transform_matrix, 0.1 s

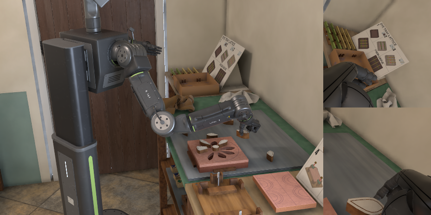R 342 -586 103, 9 31 -95, 97 -26 1, 13, tips 13 22 104, 14 57 105, 5 38 53, -9 35 47, -18 35 43. L 539 109 323, 33 -93 -15, -87 -37 33, 81, tips 13 10 103, 18 -89 104, 3 -89 105, -11 -90 102, -24 -88 86. Base. Camera -930 -1348 811, 66 65 -38, 69 -72 -3
right matrix: 0.240 0.966 0.094 0.342 0.916 -0.258 0.306 -0.586 0.320 0.013 -0.947 0.103; gripper: 0.013; thumb: 0.013 0.022 0.104; index: 0.014 0.057 0.105; middle: 0.005 0.038 0.053; ring: -0.009 0.035 0.047; little: -0.018 0.035 0.043
left matrix: 0.358 -0.872 0.335 0.539 -0.024 -0.367 -0.930 0.109 0.933 0.325 -0.152 0.323; gripper: 0.081; thumb: 0.013 0.010 0.103; index: 0.018 -0.089 0.104; middle: 0.003 -0.089 0.105; ring: -0.011 -0.090 0.102; little: -0.024 -0.088 0.086
base: 0.000 0.000 0.000

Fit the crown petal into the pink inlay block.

right matrix: -0.071 0.997 -0.023 0.316 0.947 0.074 0.313 -0.578 0.314 0.000 -0.949 0.102; gripper: 0.000; thumb: 0.014 0.032 0.101; index: 0.014 0.048 0.103; ring: -0.009 0.034 0.048
left matrix: 0.358 -0.871 0.336 0.539 -0.023 -0.368 -0.930 0.109 0.934 0.325 -0.151 0.323
